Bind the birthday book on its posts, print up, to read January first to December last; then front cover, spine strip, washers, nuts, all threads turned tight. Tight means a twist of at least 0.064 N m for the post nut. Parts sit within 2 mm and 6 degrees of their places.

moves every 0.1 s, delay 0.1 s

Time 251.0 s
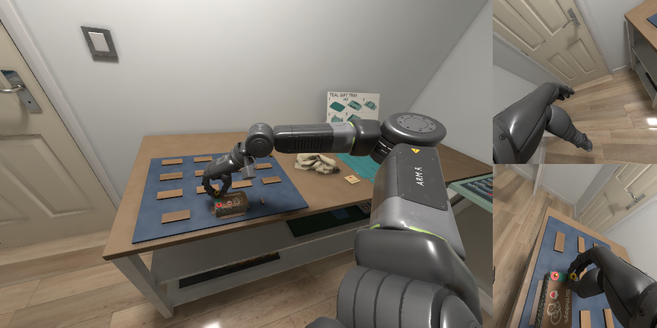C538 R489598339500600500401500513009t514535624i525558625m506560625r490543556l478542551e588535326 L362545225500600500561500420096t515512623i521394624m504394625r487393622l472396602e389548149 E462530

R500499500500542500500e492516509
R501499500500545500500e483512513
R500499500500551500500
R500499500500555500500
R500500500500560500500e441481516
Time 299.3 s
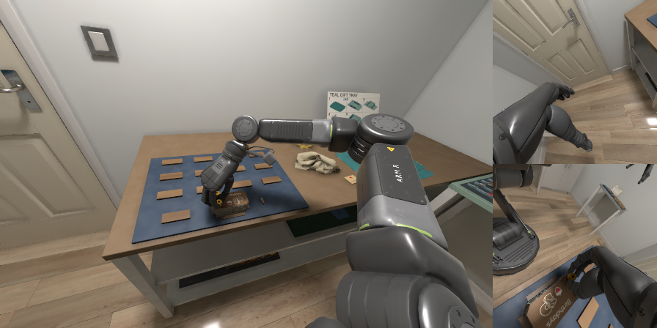C538 R491598330501600500422501437010t514534624i524559625m506559625r490542557l478541552e579539332 L362545225500600500561500420096t515512623i521394624m504394625r487393622l472396602e389548148 E462530

R502499499501548501500
R501500499501544500500
R501500499501542500500e513500492
R501499499500540500500e509508497
R501499499500542500500t502507498m499496499r500501499e502515503
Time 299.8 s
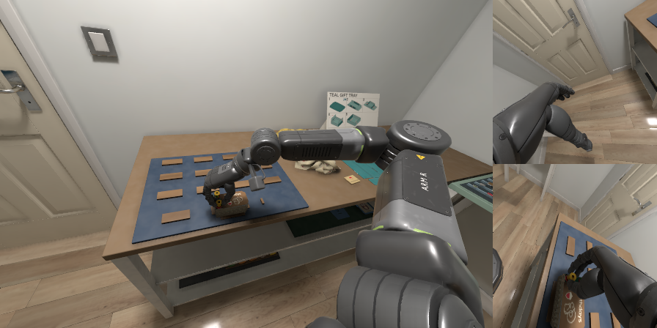C538 R491598330500600500401500515010t515534624i524559625m506559625r490542556l478542551e593539325 L362545225500600500561500420096t515512623i521394624m504394625r487393622l472396602e389548149 E462530

R501500500500544500500t503508498
R501500500500547500500e481500511
R500500500500550500500
R500500500500554500500
R500499500500557500500
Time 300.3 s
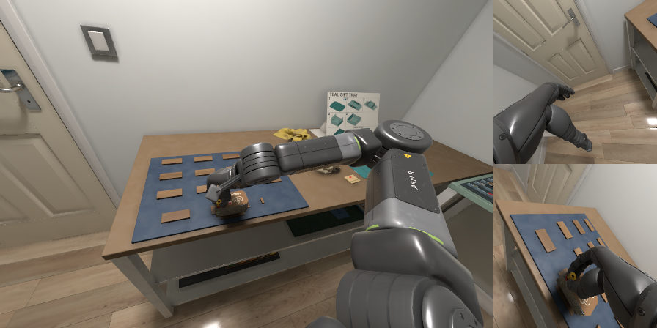C538 R491598329500600499433501575010t516534624i524560626m505558625r490543556l478542551e587540328 L362545225500600500561500420096t515512623i521394624m504394625r487393622l472396602e389548149 E462530

R500499500500561500500e430476517
R500500500500564499500
R499500500500565499500e425478505
R500500499500565499500t501509498i499494498e433472496
R500499499500565499500e442464488
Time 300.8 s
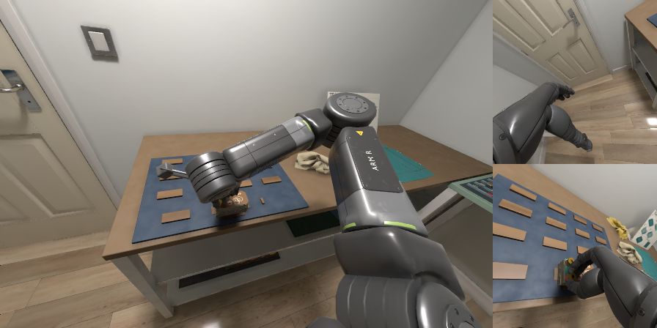C538 R491598329499600500527501596010t515534624i524559625m505558625r490543555l478542551e557531336 L362545225500600500561500420096t515512623i521394624m504394625r487393622l472396602e389548149 E462530

R501499500500555499500e458474488
R501499500500543499500e472484491
R501500500499532500500e482490493
R501500499499528500500t502506498i499496498m501498499e481476485
R501499500499526500500m501499499r500500501e476462474
